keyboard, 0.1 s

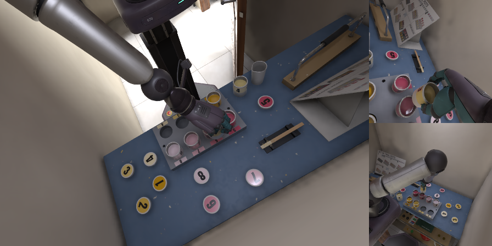R -41 535 232, 0 100 -1, 93 0 -36, 47, tips 15 15 124, 24 77 126, 6 77 125, -10 42 56, -22 42 51. Base. Camera 697, -23 88 41, 97 25 0

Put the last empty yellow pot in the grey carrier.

> a19 r1 w12 x15
